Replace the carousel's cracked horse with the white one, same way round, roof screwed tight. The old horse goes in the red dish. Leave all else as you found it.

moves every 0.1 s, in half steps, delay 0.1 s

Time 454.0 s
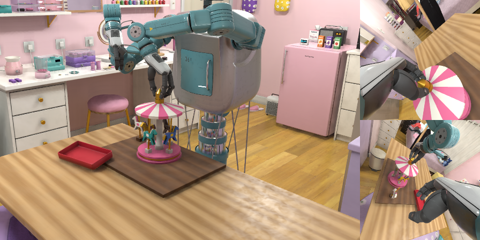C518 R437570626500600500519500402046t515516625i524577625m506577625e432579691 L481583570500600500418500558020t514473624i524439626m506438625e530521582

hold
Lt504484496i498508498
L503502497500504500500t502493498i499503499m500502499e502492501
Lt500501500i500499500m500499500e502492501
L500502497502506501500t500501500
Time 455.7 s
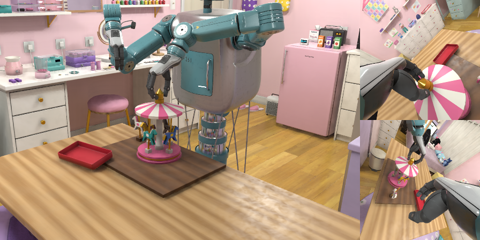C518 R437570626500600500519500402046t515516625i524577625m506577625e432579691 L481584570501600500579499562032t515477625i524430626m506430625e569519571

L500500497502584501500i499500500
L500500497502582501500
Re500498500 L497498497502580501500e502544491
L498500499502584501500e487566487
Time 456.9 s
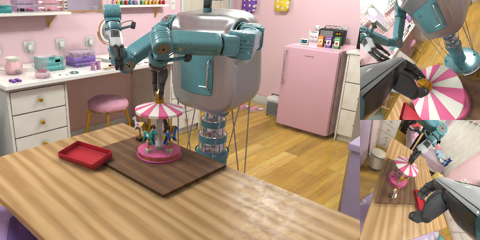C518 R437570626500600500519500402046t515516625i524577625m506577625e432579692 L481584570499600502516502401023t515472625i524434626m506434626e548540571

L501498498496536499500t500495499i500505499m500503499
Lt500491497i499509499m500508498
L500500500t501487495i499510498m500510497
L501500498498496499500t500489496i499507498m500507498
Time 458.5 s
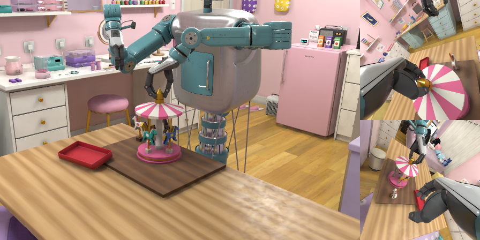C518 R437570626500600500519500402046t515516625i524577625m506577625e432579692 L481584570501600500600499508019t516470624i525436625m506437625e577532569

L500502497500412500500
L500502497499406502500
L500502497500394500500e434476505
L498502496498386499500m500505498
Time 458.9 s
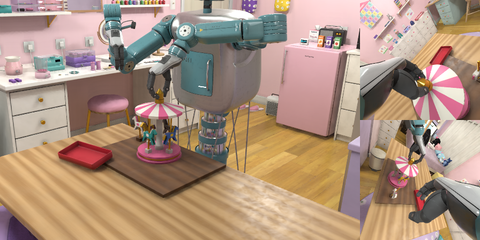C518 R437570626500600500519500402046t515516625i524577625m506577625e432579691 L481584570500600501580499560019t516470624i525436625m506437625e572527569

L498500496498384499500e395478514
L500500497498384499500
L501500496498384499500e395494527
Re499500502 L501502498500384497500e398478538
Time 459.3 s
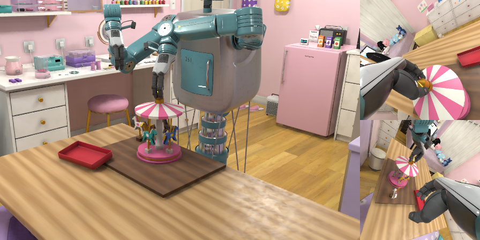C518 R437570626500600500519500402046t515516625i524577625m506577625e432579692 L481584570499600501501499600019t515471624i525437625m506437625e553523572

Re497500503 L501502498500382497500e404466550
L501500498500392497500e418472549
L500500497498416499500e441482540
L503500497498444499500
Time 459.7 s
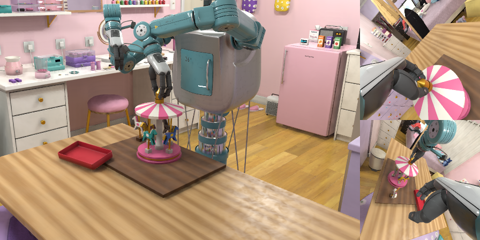C518 R437570626500600500519500402046t515516625i524577625m506577625e432578692 L481584570500600500430500572019t514471624i525437625m506437625e534518581

L501500498500472500500e480494515
L501500498
Lt505483495i498508498
hold
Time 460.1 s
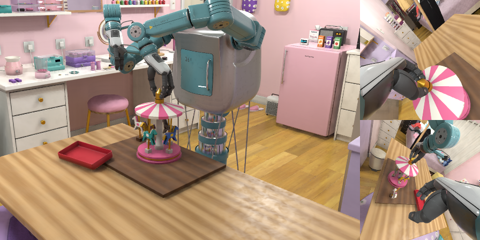C518 R437570626500600500519500402046t515516625i524577625m506577625e432578692 L481583570500600499419500558019t514471624i525437625m506437625e529516585

L500500500500500500500
hold
hold
hold
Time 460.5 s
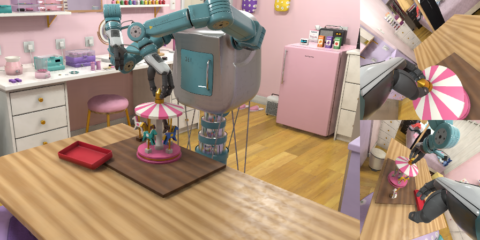C518 R437570626500600500519500402046t515516625i524577625m506577625e432578692 L481583570500600499419500558019t515471624i524437625m506437625e529516585

L503500497t504484496i498508498m500504499
L503500497503502500500t502493498i499503499m500502499
L501500496t500501500i500499500m500499500
L501500496501504498500
L500500497501524498500t501500500i500498500m500498500
L500500500503548500500t501500500i500497500m500497500
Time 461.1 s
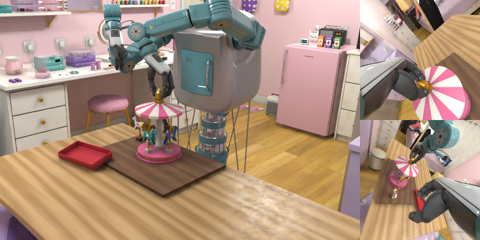C518 R437570626500600500519500402046t515516625i524577625m506577625e432578692 L481583569500600499419500559024t514475624i524436625m506436625e529516584

L500500500503578500500t501501499i500496500m500496500
L503502500502602501500e570474475
L502500501500614500500t500501499
L502500501500616500500
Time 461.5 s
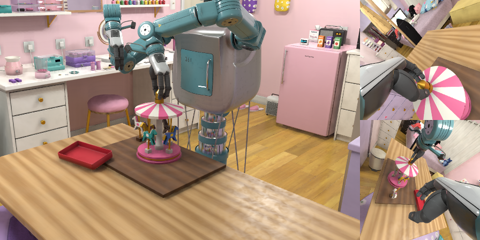C518 R437570626500600500519500402046t515516625i524577625m506577625e432578692 L481584569500600500459500591030t515477624i524432625m506432625e538513581

L500500500501614498500t500499500e601500469
L500500500503614500500
L502500501502616501500e607520477
L502500501502614501500
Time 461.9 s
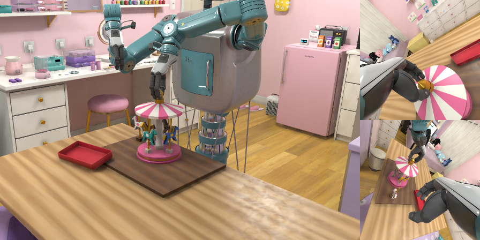C518 R437570626500600500519500402046t515516625i524577625m506577625e432578692 L481583569501600500539500592030t515477624i524432625m506432625e558512574

L500500500502602501500i500499500m500499500
L500500500502590501500m500498500e549522494
L500500500502584501500i500499500
L500500497502582501500
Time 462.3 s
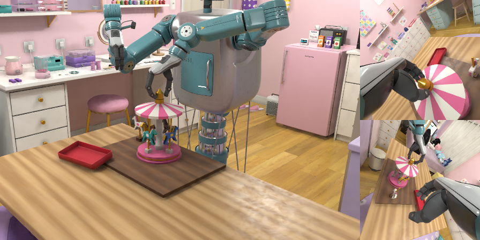C518 R437570626500600500519500402046t515516625i524577625m506577625e432578692 L481584570501600500591499542031t515477624i524431625m506431625e573517572

L498500496502580501500i500499500e508560484
L497500497502582501500e491580482
L500500500500590500500e472582484
L500500500500598500500
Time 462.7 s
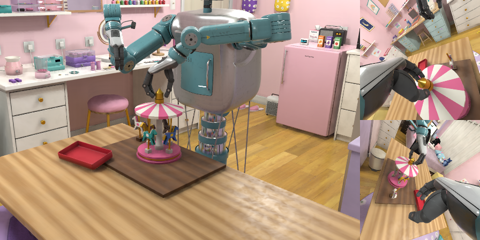C518 R437570626500600500519500402046t515516625i524577625m506577625e432578692 L481583569501600500599499485032t515477624i524430625m506430625e575528569

L500500500500606500500
L500500500502614501500t500499500i500502500m500502500
L499500502500616500500t500497500i500504500m500504500
L497500500500612500500
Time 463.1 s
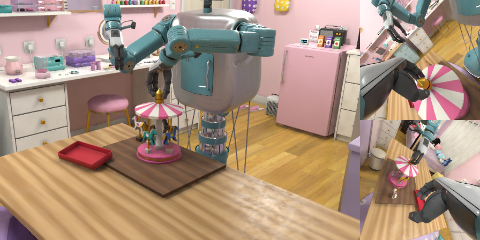C518 R437570626500600500519500402046t515516625i524577625m506577625e432578692 L481583569500600500563500422031t515476624i524430625m506430625e561538568

L497500500498592499500t500497500i500504500m500499500e396494531
L500500500498568499500t500497500i500499500
L501498498496538499500
L501500498497516500500t500497501
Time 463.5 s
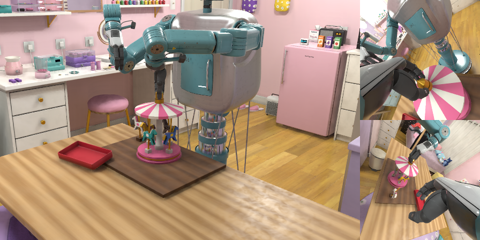C518 R437570626500600500519500402046t515516625i524577625m506577625e432578692 L481583570500600501501501400026t515473624i524433625m506431625e540538574

L501500498498504499500
L500500500498496499500t500497500
L499500502498476499500t500495500
L500500500500452500500t500497499i500501500m500501500
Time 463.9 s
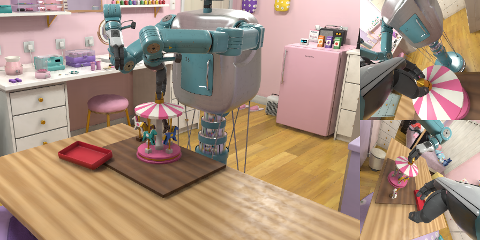C518 R437570626500600500519500402046t515516625i524577625m506577625e432578692 L481583569500600500495500400024t516470625i524432625m506430625e538538575

L501502498500422500500t500491497i499504499m500504499e585500472
L500502500500398500500t501485495i499507498m500507498
L502500501500386500500t503484495i499508498m500507498
L500500500502386501500e613484489
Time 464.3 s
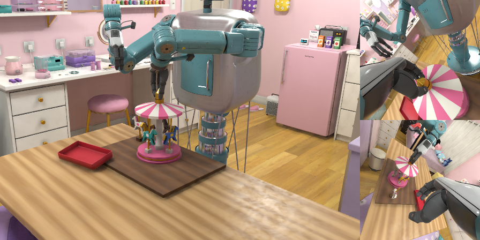C518 R437570626500600500519500402046t515516625i524577625m506577625e432578692 L481584569501600499544499410020t514468624i524433625m506433625e554538569

L500500500500392503500
L499500502500398503500e574466504
L497500500502406501500i498508498m500504498
L497500500502412501500
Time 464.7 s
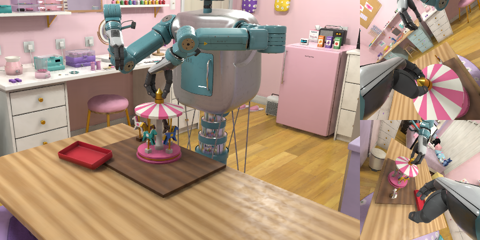C518 R437570626500600500519500402046t515516625i524577625m506577625e432579692 L481584569501600499595499468019t515468624i524433625m506434624e573534568

L497500500500414500500
L498500499500412500500e493466505
L497500497500410500500
L495500496499406502500e458468504
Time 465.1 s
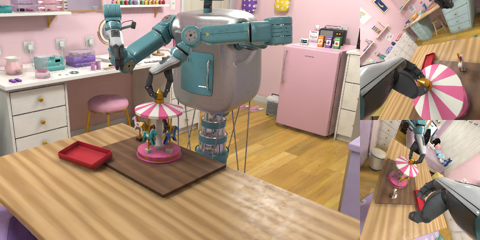C518 R437570626500600500519500402046t515516625i524577625m506577625e432578692 L482584570501600500596499529019t515468624i524433625m506434624e576527569

L495500496500396500500
L497500495498386499500
L497500495498382499500e394478516
L498500493497382497500
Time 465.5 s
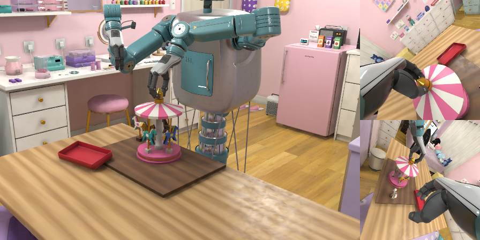C518 R437570626500600500519500402046t515516625i524577625m506577625e432579692 L481584570500600501553499585019t515468624i524433625m506435624e564522570

L499500494498382496500e392494527
L500502497500382497500e399496534
L501502498500382497500e406490542
Re500502500 L503502497498390496500e416486545
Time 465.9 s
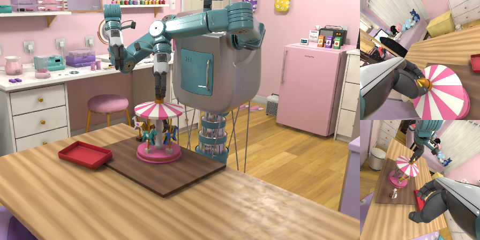C518 R437570626500600500519500402046t515516625i524577625m506577625e432578692 L481583570499600501473499596019t514468624i523434625m506434624e543519576

L501500496498412496500e433488540
L503500497500440497500e459492528
L503500497501468498500
hold
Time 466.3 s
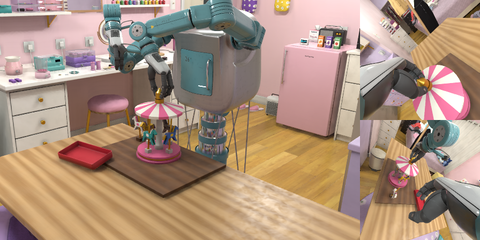C518 R437570626500600500519500402046t515516625i524577625m506577625e432578692 L481583570499600500422500562019t514468624i523434625m506434624e530517584

hold
hold
L500500500500500500500
hold
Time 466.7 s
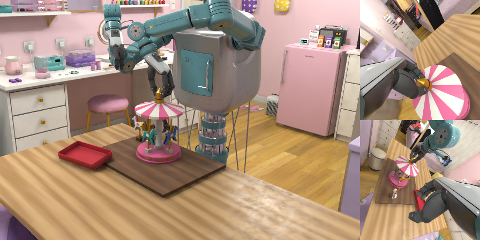C518 R437570626500600500519500402046t515516625i524577625m506577625e432579691 L480583569499600500419499558019t514468624i523434625m506434624e530517584

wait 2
L503500497t504485495m500503499
L504500498t502493498i500503499m500501500
L504500498503500497500t500501500i500499500m500499500
L503500497
L503500497500504497500t501500500i500498500m500498500
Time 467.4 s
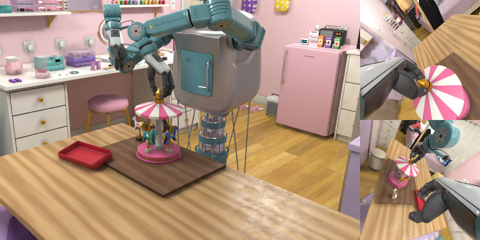C518 R437570626500600500519500402046t515516625i524577625m506577625e432579691 L480583569499600500419499559023t513472624i523433625m506434624e530517584

L501500498500524497500t501499499i500497500m500497500
L501500498501548498500
L501500498501578498500t502497499i500499500m500500499
L503500500501600498500i500501500m500502500e566474477
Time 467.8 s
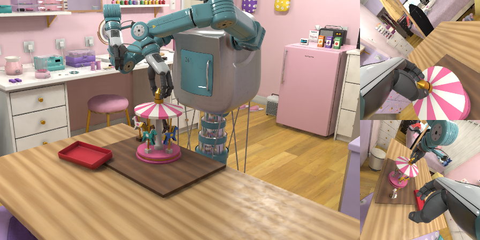C518 R437570626500600500519500402046t515516625i524577625m506577625e432579691 L480583569499600500435500576029t513475624i523431625m506431624e532516583

L504500501501612498500t501496499
L504500501501616498500t499495499
L503500500501616498500e604500469
L503498497501616498500t498495499
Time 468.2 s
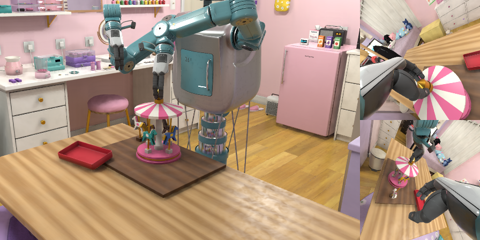C518 R437570626500600500519500402046t515516625i524577625m506577625e432579692 L480583569500600500509500600027t516474624i523432625m506433624e548512577

L503498497500616500500t497494499e604522477
L503500497500614500500
L503500497500604500500t498495499
L500500497500592500500
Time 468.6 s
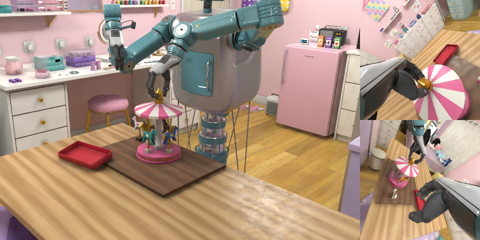C518 R437570626500600500519500402046t515516625i524577625m506577625e432579692 L481583570500600500572499569024t513472624i523432625m506433624e568516572

L498498496500584500500
L498498496502580501500
L498498496502580501500t500498500e506558484
L497500497502584501500t501499500e490576484
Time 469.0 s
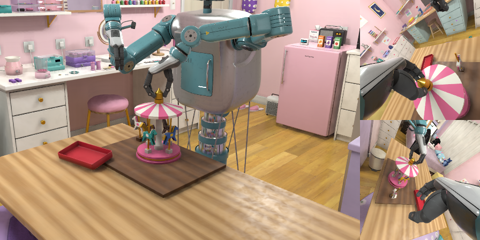C518 R437570626500600500519500402046t515516625i524577625m506577625e432579692 L481583569501600500600499507023t512470623i523432625m506433624e576522571

L500500497500592500500e470576486
L498500499500600500500t501499500i500501500
L500502500503606500500t501500500
L499500502503612500500t502499500i500498500m500497501
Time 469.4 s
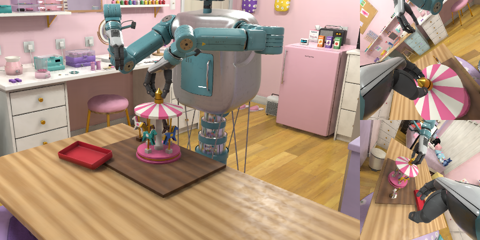C518 R437570626500600500519500402046t515516625i524577625m506577625e432579691 L481583569500600499583499444023t513470624i524431625m506433624e570536568

L500500500500616500500t502498500i500501500m500499501
L500500500500612500500t502492498i500504499m500503499e382500527
L499500502500592500500t502486496i499507499m500507498
L499498502498568499500t501486496i499507499m500507498
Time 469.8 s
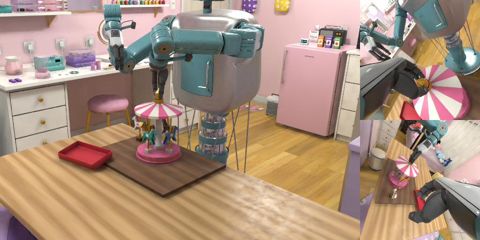C518 R437570626500600500519500402046t515516625i524577625m506577625e432579691 L481583569499600501518501402022t516468624i524432625m506432625e548539571

L500498503498538499500
Lt500486496m500507498
L500500500498502499500m500506498
L500500500498498499500t500485495
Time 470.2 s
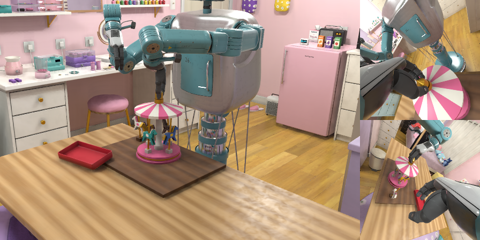C518 R437570626500600500519500402046t515516625i524577625m506577625e432579691 L481583569500600501494501400020t516469624i523434625m506433625e538539575

L502500501498478499500
L502500501498452499500
L500500500500420500500e587498471
L500500500499398502500
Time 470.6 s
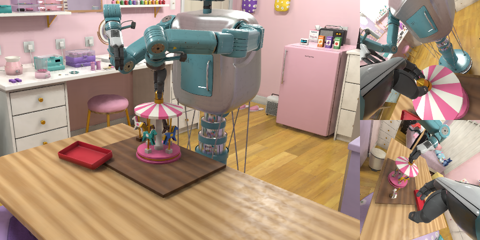C518 R437570626500600500519500402046t515516625i524577625m506577625e432579691 L481583569501600500517500401020t515468624i523434625m506433625e543539573

L500500500499386502500t500491498i500502500m500504499
L498502499500384500500t500489497i500503499m500505498e613488489
L497502497502392501500t501487496i499504499m500506498
L498502499500400503500t501486496i499506499m499507498e571464505
